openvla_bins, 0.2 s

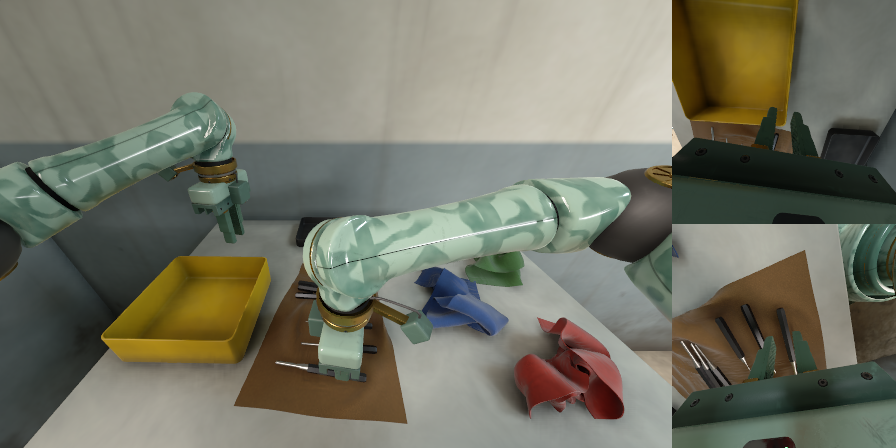R 12 208 342, 0 85 53, -16 52 -84, 25. L -213 19 469, -1 85 52, 17 -51 84, 21. Base. Head 0 32. Camera 1242, 0 -85 -52

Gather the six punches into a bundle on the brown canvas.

126 131 129 128 129 128 58 128 128 128 128 128 128 48 128 128 128 128 128
